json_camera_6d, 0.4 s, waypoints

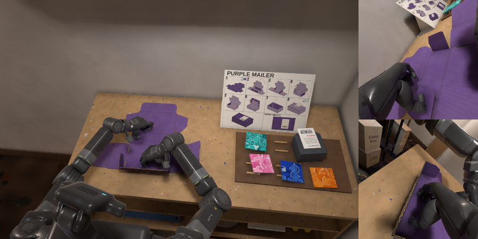R -120 219 1410, 5 63 78, -99 -7 12, 63, tips 16 9 124, 21 88 125, 4 84 125, -13 86 122, -28 88 109. L -174 74 1534, 20 52 83, -76 61 -21, 30, tips 16 -15 107, 16 -76 107, 6 -43 74, -10 -40 66, -21 -39 60. Base. Camera 1241, -5 -63 -77
{"right": {"position": [-0.120, 0.219, 1.410], "rotation": [-0.126, 0.776, -0.618, -0.991, -0.069, 0.116], "gripper": 0.063, "thumb": [0.016, 0.009, 0.124], "index": [0.021, 0.088, 0.125], "middle": [0.004, 0.084, 0.125], "ring": [-0.013, 0.086, 0.122], "little": [-0.028, 0.088, 0.109]}, "left": {"position": [-0.174, 0.074, 1.534], "rotation": [0.618, 0.591, -0.518, -0.761, 0.615, -0.207], "gripper": 0.030, "thumb": [0.016, -0.015, 0.107], "index": [0.016, -0.076, 0.107], "middle": [0.006, -0.043, 0.074], "ring": [-0.010, -0.040, 0.066], "little": [-0.021, -0.039, 0.060]}, "base": [0.000, 0.000, 0.000]}

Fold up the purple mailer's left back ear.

{"right": {"position": [-0.115, 0.230, 1.422], "rotation": [-0.128, 0.771, -0.623, -0.989, -0.053, 0.137], "gripper": 0.060, "thumb": [0.015, 0.010, 0.124], "index": [0.021, 0.084, 0.126], "middle": [0.004, 0.085, 0.126], "ring": [-0.013, 0.086, 0.122], "little": [-0.028, 0.088, 0.109]}, "left": {"position": [-0.185, 0.049, 1.492], "rotation": [0.597, 0.605, -0.527, -0.777, 0.600, -0.191], "gripper": 0.028, "thumb": [0.015, -0.016, 0.106], "index": [0.016, -0.076, 0.107], "middle": [0.006, -0.043, 0.074], "ring": [-0.010, -0.040, 0.066], "little": [-0.021, -0.039, 0.060]}, "base": [0.000, 0.000, 0.000]}
